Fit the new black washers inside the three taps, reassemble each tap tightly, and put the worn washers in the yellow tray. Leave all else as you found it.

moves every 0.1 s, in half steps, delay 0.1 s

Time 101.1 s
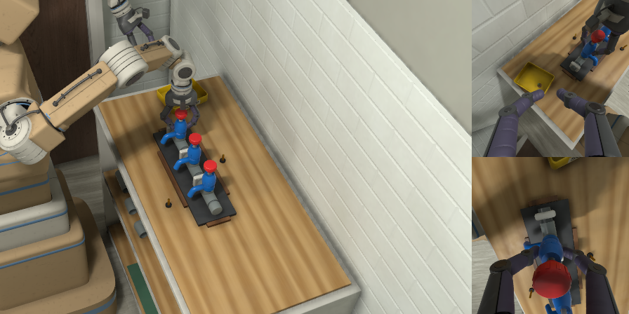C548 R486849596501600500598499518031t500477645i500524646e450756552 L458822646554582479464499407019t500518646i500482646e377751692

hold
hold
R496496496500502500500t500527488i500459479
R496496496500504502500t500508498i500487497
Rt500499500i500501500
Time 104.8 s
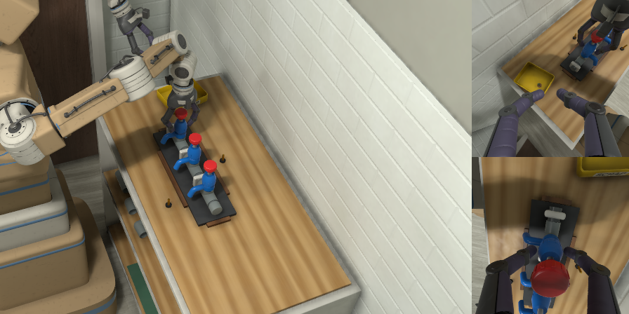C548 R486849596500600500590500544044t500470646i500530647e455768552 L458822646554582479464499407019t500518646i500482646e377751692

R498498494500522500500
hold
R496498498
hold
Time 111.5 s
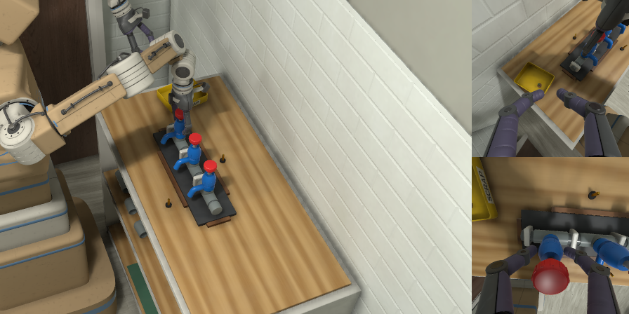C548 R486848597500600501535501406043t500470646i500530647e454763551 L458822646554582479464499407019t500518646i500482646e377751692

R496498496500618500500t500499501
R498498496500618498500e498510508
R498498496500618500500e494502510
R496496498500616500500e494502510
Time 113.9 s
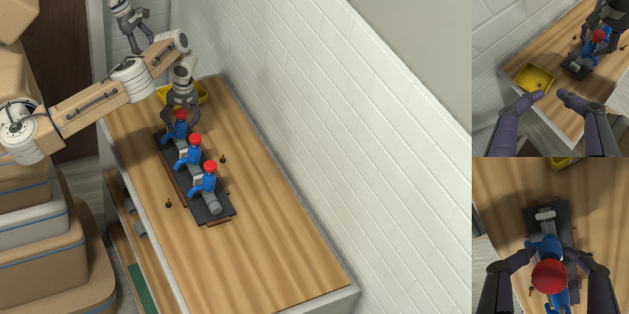C548 R486848597500600500598500518044t500469646i500530647e455769553 L458822646554582479464499407019t500518646i500482646e377751692

hold
hold
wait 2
R498498498
R498496498
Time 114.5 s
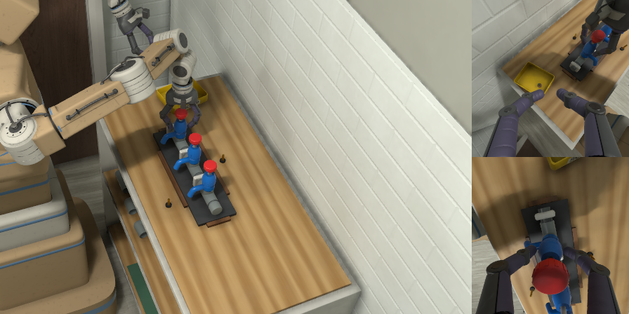C548 R486848596500600500598500518044t500469646i500530647e455769552 L458822646554582479464499407019t500518646i500482646e377751692

hold
hold
hold
R496498496t500506500i500494500
R496498496500498500500
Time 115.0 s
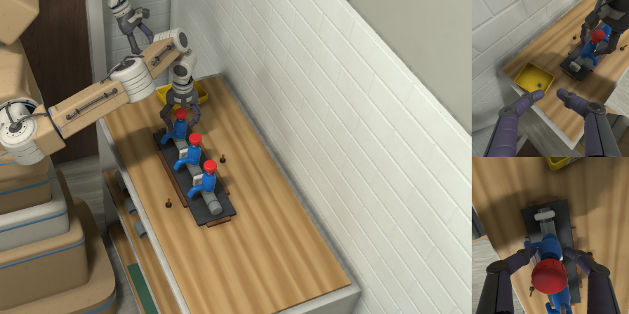C548 R486848597500600500598500518044t500469646i500530647e455769553 L458822646554582479464499407019t500518646i500482646e377751692

Rt500506500
Rt500501500i500498500
R496498496500498500500t500516494i500478492
R498498496500492500500t500530486i500459478
R498498496500468500500t500540478i500447464
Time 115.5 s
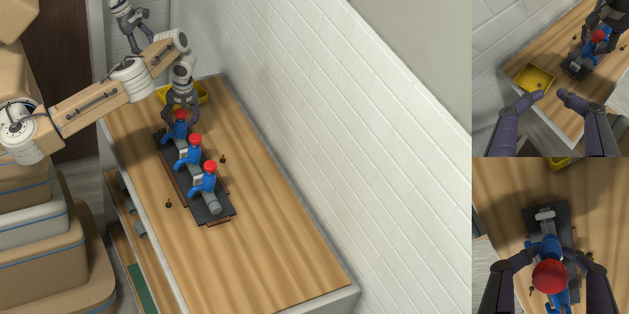C548 R486848597500600500598500519036t500474647i500526647e455769553 L458822646554582479464499407019t500518646i500482646e377751692

R498496496502440500500t500538479i500448465
R498496496502412500500t500538479
R498496496500394500500e492478500
R498494496500384500500
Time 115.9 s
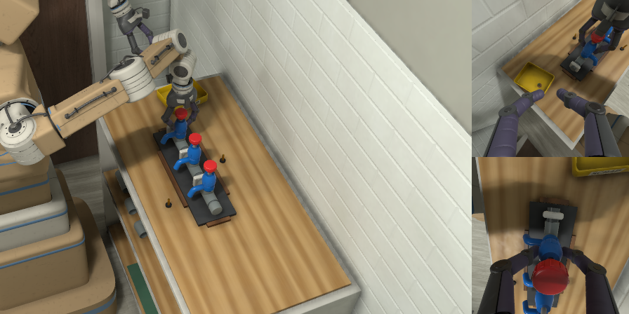C548 R486848597500600500583500556031t500476645i500524646e455767552 L458822646554582479464499407019t500518646i500482646e377751692

R498494496500382500500
R498494496500384500500e494494506
R498494498500382500500e496502506
R498494498500384500500e498506506
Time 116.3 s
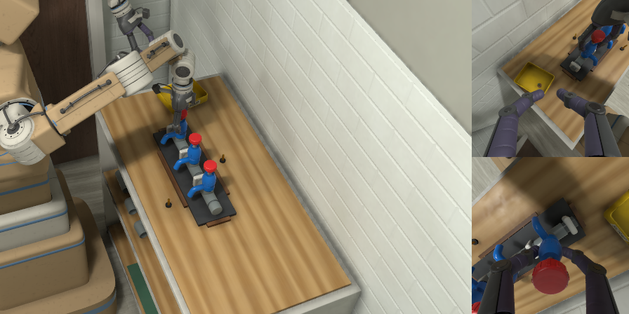C548 R486848596500600500513500599031t500476645i500524646e454763552 L458822646554582479464499407019t500518646i500482646e377751692

R498494498500386500500
R498494498500384500500e498502504
R498494498500384500500
R498494498500386500500e498506506
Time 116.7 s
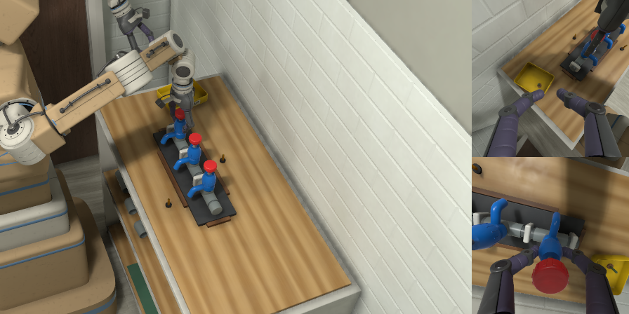C548 R486848596500600500442500581031t500476645i500524646e453762552 L458822645554582479464500407019t500518646i500482646e377751692

R496494498500384500500e500510506
R496494498500384500500
R496494498500384500500e496502508
R496494498500384500500e498504506
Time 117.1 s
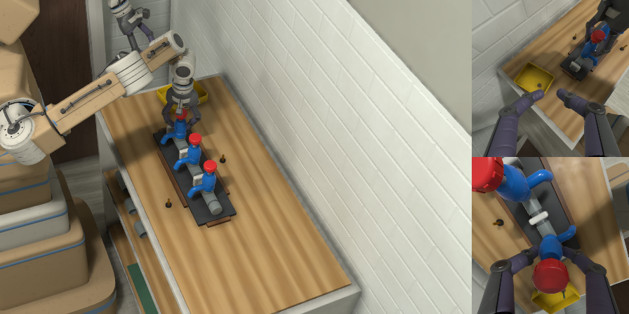C548 R486848596500600500400500500031t500476645i500524646e453762552 L459822646554582479464499407019t500518646i500482646e377751692

R496494498500384500500e498502504
R496492498500382500500e498504506
R496492498500386502500e498506506
R496494498500384502500e498504504
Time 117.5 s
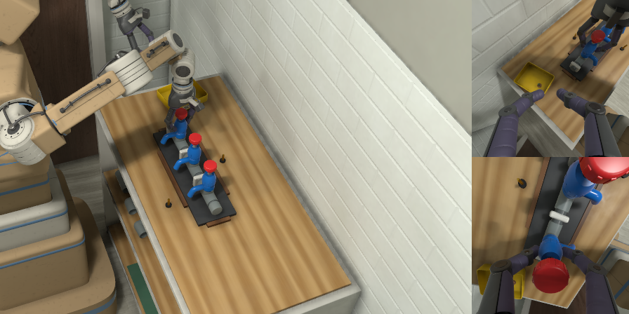C548 R486848596500600500434500425031t500476645i500524646e453762552 L459822646554582479464499407019t500518646i500482646e377751692

R496492498502382500500e498502504
R496492498500384500500e498502504
R496492496500386500500e498504506
R496492496500384500500e498502504
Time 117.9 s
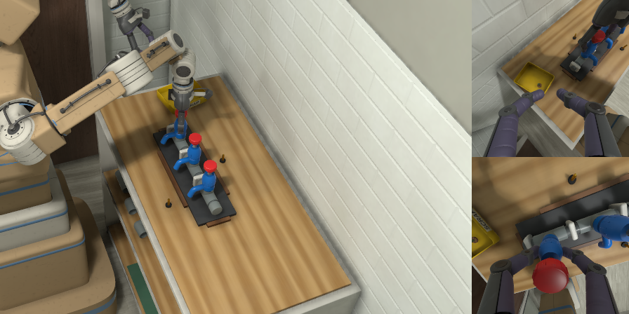C548 R486848597500600500513500401031t500476645i500524646e453762552 L459822646554582479464499407019t500518646i500482646e377751692

R496492496500386500500e496498504
R496492496500382500500e492488504
R496492496500384500500
R496492496500390500500
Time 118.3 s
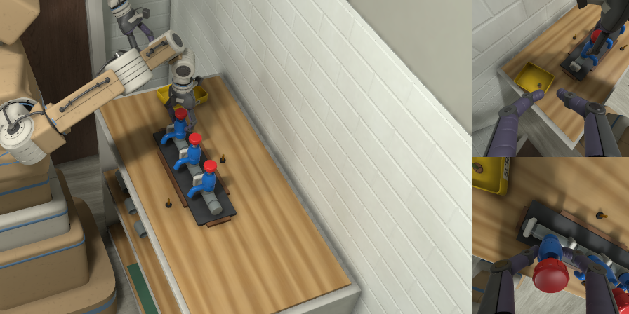C548 R486848597500600500583500444031t500476645i500524646e453761551 L458822646554582479464499407019t500518646i500482646e377751692

R498492496500404500500
R498492496500440500500
hold
hold
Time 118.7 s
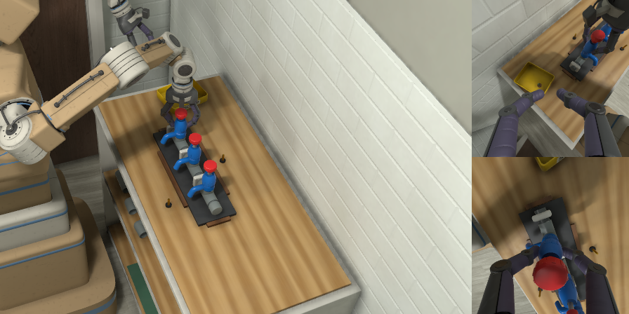C548 R486847597501600500600499504031t500477645i500524646e450757552 L458822646554582479464499407019t500518646i500482646e377751692

hold
hold
R496484496 L504496490500498500500
R496470496 L512494482502496500500
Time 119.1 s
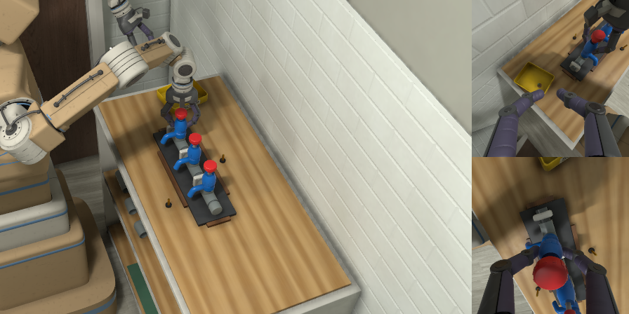C548 R486847596500600500600500508031t500477645i500524646e450757552 L458822646554582479464499407019t500518646i500482646e378751692

R498458496 L524492470502490500500
R500448496 L532492460500484500500
R500442486500502502500 L532496460500484500500
R500438472500504502500 L526500466500488500500
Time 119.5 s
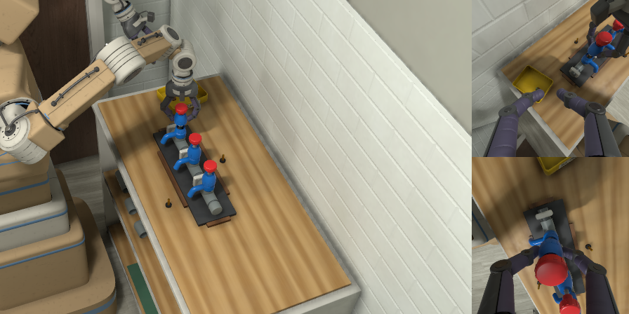C548 R486839596501600500600499508031t500477645i500524646e448752551 L463821640555582483471500404019t500518646i500482646e384749685

R501434442500508500500 L516502476
R501434416500514500500 L508502486500498498500
R501442402500516500500 L502500494
R503454404500514500500
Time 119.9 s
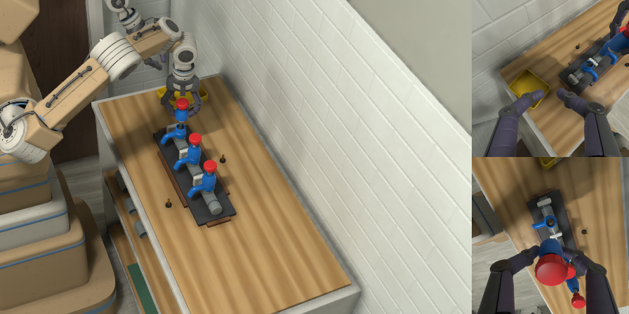C548 R486826586500600500600500502031t500477645i500524646e447742541 L468822635556582486476500403019t500518646i500482646e389750680

R503470418 L498498500
R501486436498506502500
R498500460
R498508480
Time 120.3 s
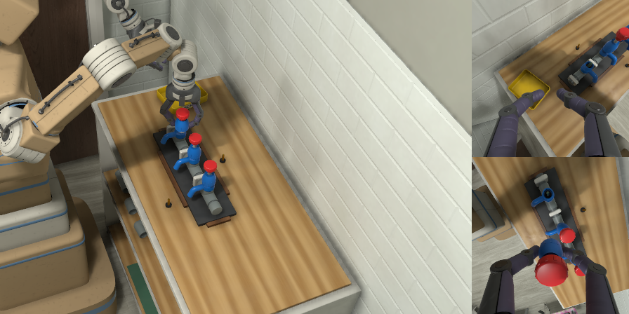C548 R487820568500600501600500495031t500477645i500524646e446735526 L468822635556582486476500403019t500518646i500482646e389750680

R498506492
hold
hold
hold
hold
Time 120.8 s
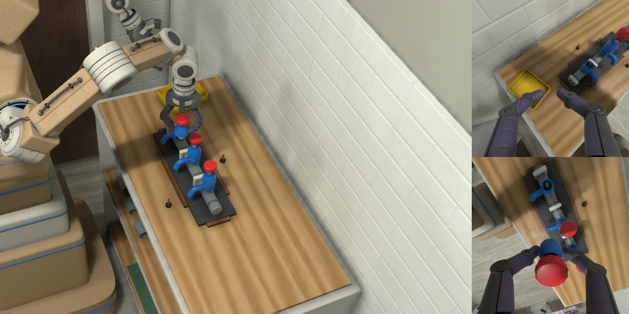C548 R487821566500600500600500494031t500477645i500524646e446736525 L468822635556582486476500403019t500518646i500482646e389750680

hold
R498498502
L496498502
R498496502
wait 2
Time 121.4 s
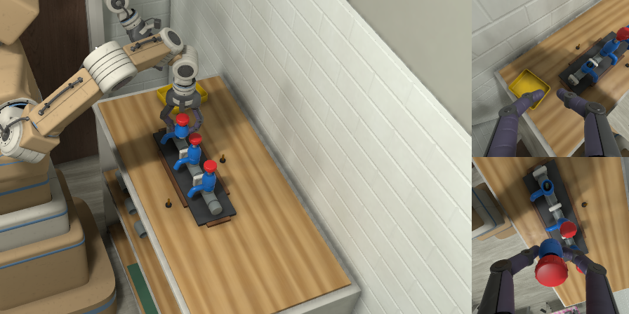C548 R488821566500600500600500494031t500477645i500524646e446736525 L468822635556582486476500403019t500518646i500482646e389750680

B500499500
B500492500
B500478500
B500463500
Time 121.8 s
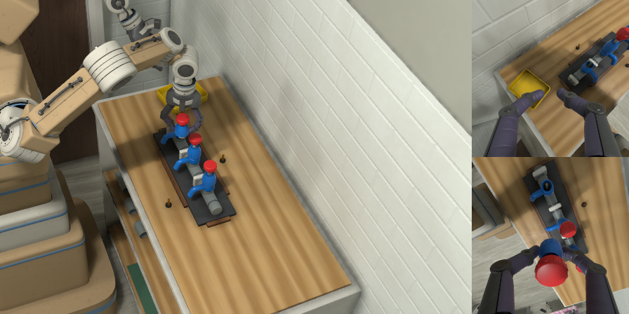C548 R488821566500600500600500494031t500477645i500524646e447736524 L468823635556582486476500403019t500518646i500482646e389750679

R502500488502500500500 B501452500
B501444500
B500443500
B500446500
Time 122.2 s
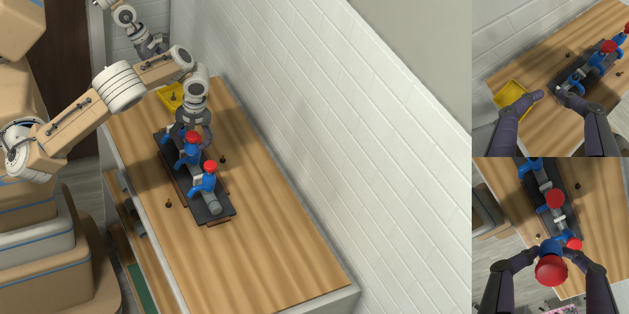C548 R496821547500600500600500494031t500477645i500524646e455736506 L476822617556582486476500403019t500518646i500482646e397750661

L496496502 B500452500
B500463500
B500477500
hold
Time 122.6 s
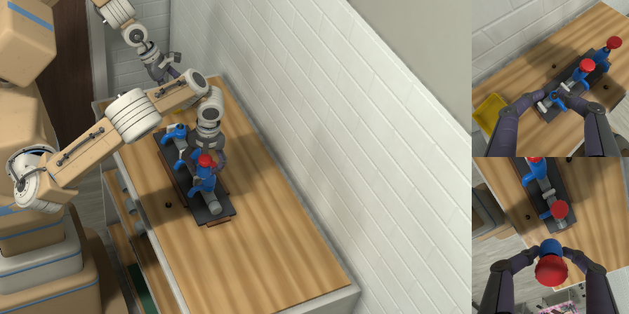C548 R505821529500600500600500494031t500477645i500524646e463736488 L485822598556582487477500403019t500518646i500482646e405750643

hold
hold
hold
hold
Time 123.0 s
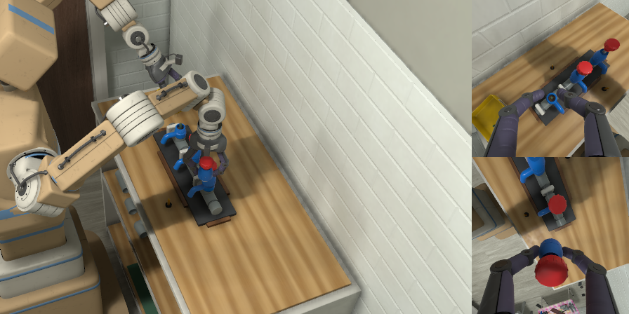C548 R505821528500600500600500494031t500477645i500524646e464736486 L485822597556582486477500403019t500518646i500482646e406750641

hold
hold
hold
hold
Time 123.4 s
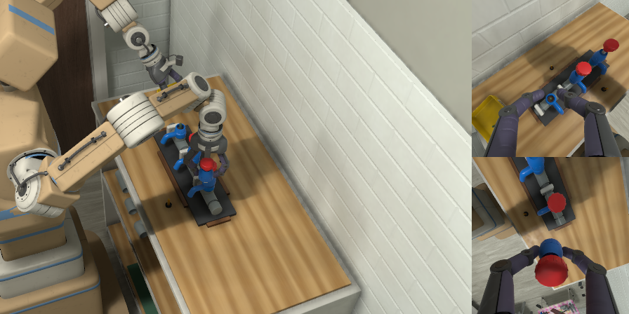C548 R505821527500600500600500494031t500477645i500524646e464736486 L486822596556582486476500403019t500518646i500482646e406750641

hold
L498508500
L496522500
L494542502
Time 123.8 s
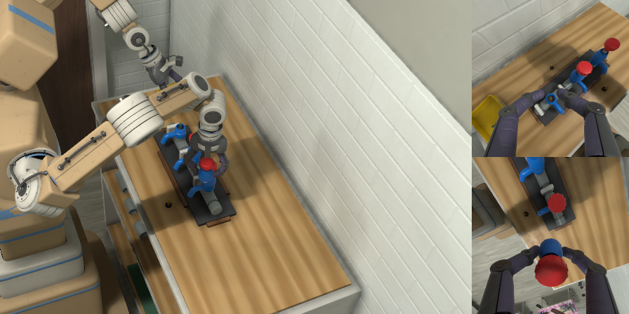C548 R505821527500600500600500494031t500477645i500524646e464736486 L486824596556582486476500403019t500518646i500482646e407750641

L494554502
L494556502
L494548502
L496532502
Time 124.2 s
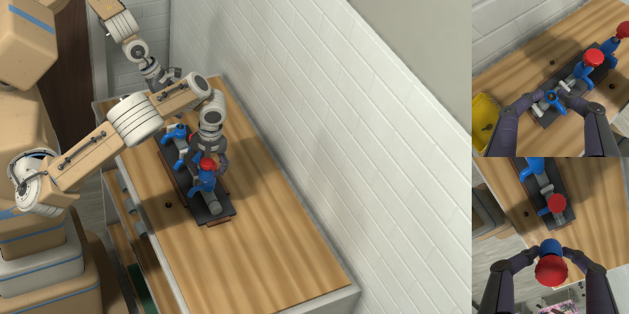C548 R505821527500600500600500494031t500477645i500524646e464736486 L485835597556582486476500403019t500518646i500482646e409756642

L496518500
L496506498
hold
L498498500
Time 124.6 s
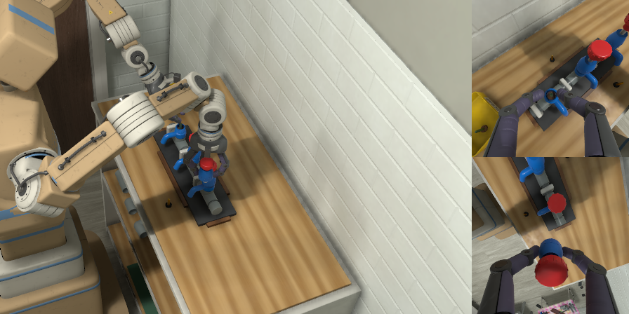C548 R505821527500600500600500494031t500477645i500524646e464736486 L485839597556582486476500403019t500518646i500482646e411759643

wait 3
L498504498
L498514498
L498524500
L498530500
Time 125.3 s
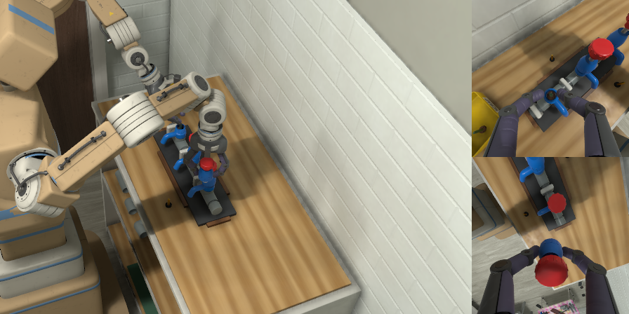C548 R505821527500600500600500494031t500477645i500524646e464736486 L485841597556582486476500403019t500518646i500482646e411760643

L498524500
L498514500
hold
hold
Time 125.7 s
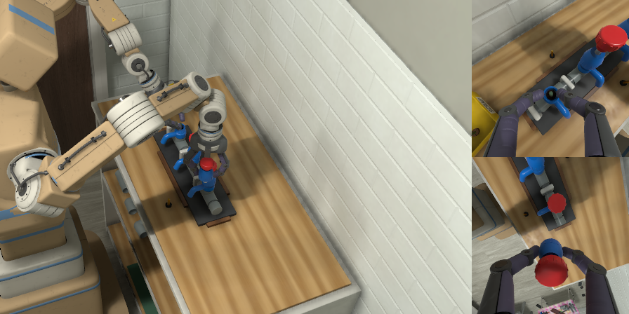C548 R505821527500600500600500494031t500477645i500524646e464736486 L485846597556582486476500403019t500518646i500482646e412764643

hold
Lt500495500i500505500
hold
Lt500495500
Lt500495500i500505500
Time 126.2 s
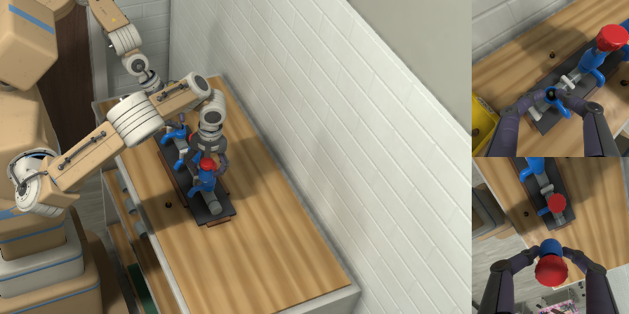C548 R505821527500600500600500494031t500477645i500524646e464736486 L485847597556582486476500403013t500515646i500485646e412764643

Lt500495500i500505500
Lt500495500i500505500
Lt500499500i500501500
Lt500497498i500505497
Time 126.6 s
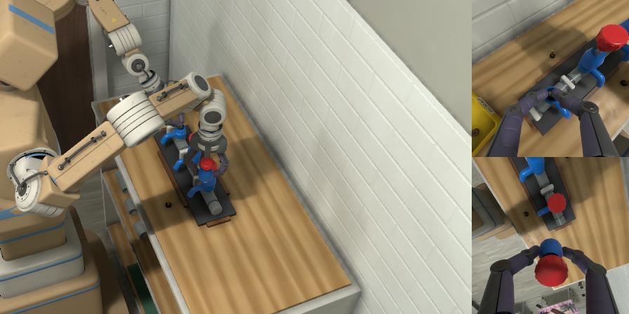C548 R505821527500600500600500494031t500477645i500524646e464736486 L485846597556582486476500403004t500510646i500489647e412764643

Lt500494496i500510495
Lt500491496i500513494
L498492498
L498480498
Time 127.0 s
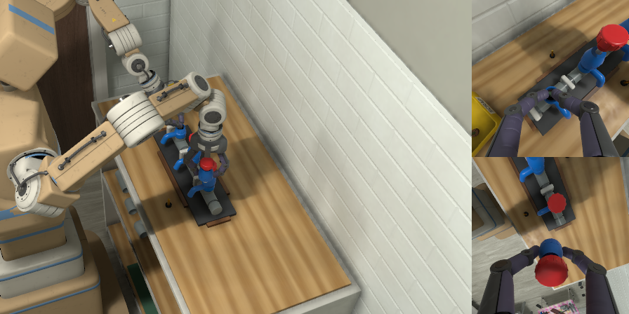C548 R505821527500600500600500494031t500477645i500524646e464736486 L485847597556582486476500403002t500509645i500490646e412764643

L498468504
L498462512
L498470534500498500500
L499484562500496500500
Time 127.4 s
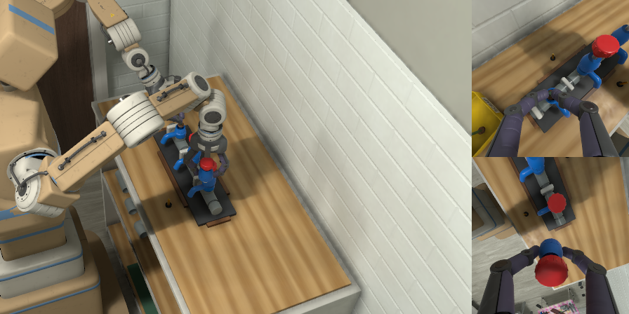C548 R505821527500600500600500494031t500477645i500524646e464736486 L485841598556582486476500403002t500509646i500490646e411761644

L501500590500494500500
L501512608500492500500e464518546
L501520616500492500500e464522544
L501524616502492500500e470528538
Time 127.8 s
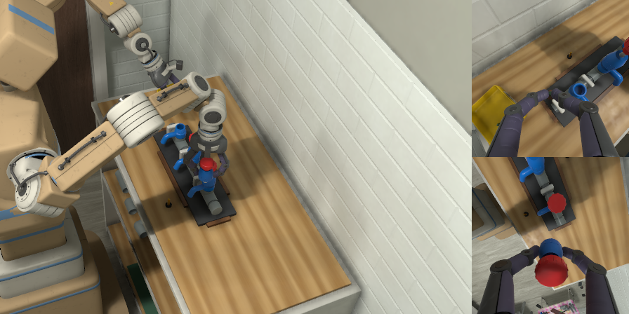C548 R505821527500600500600500494031t500477645i500524646e464736486 L486841616556582488481500402002t500509646i500490646e404762653

L501526614502492500500e472530534
L501528614500492500500e476530528
L501530608500492500500e482530522
L501528594502492498500e492528514
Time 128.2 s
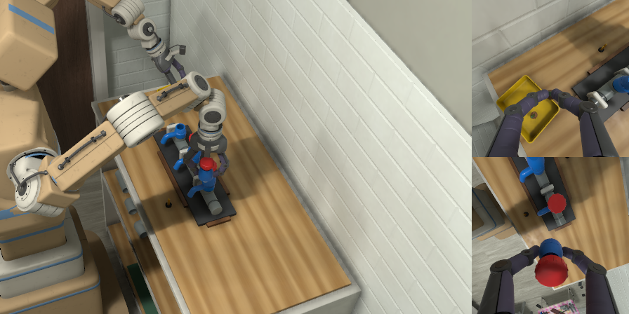C548 R505821527500600500600500494031t500477645i500524646e464736486 L486847641556582492486500401002t500509646i500490646e397768661

L501528576
L501528556
L498526538500498500500
L498518518
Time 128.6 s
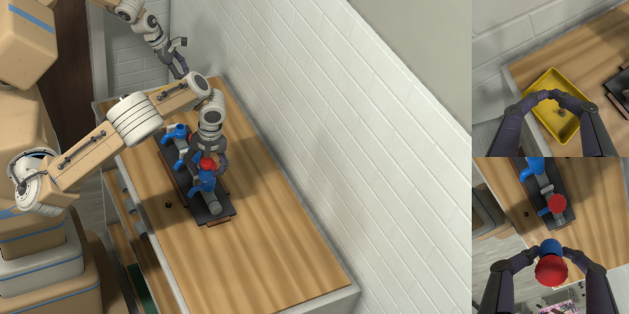C548 R505821527500600500600500494031t500477645i500524646e464736486 L487853657557582494489500401002t500509646i500490646e395773663

L498510506
hold
hold
hold
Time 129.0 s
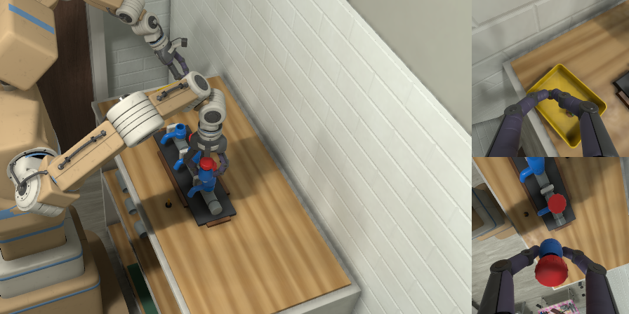C548 R505821527500600500600500494031t500477645i500524646e464735486 L487857661557582494490500401002t500509646i500490646e395776664

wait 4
L500496496
L500496494
hold
hold
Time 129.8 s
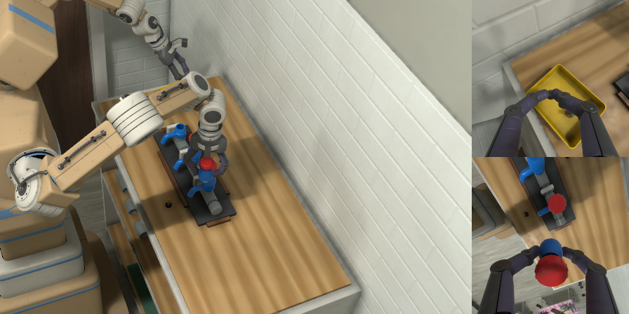C548 R505821527500600500600500494031t500477645i500524646e464736486 L487857660557582494490500400002t500509646i500490646e395776664

hold
L500506500
L500518500
L500530500
L500534498
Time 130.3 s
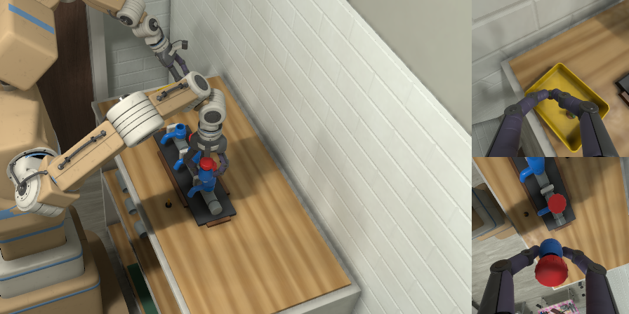C548 R505821527500600500600500494031t500477645i500524646e464736486 L487860661557582494490500400002t500509646i500490646e396777663

L498530498
L498518498
hold
hold
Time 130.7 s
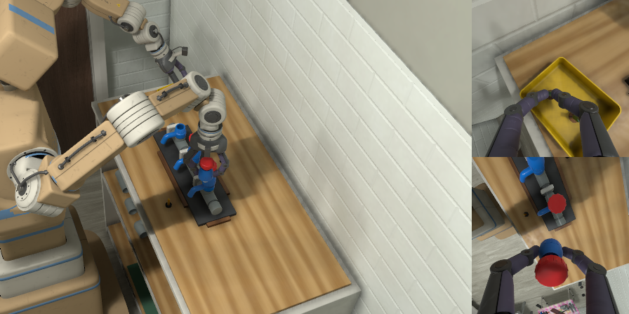C548 R505821527500600500600500494031t500477645i500524646e464736486 L488866661557582494490500400002t500509646i500490646e397781663

hold
L498498498t500496498i500506498
Lt500499500i500501500
Lt500502500i500498500
Lt500504500i500496500
Lt500508500i500493500
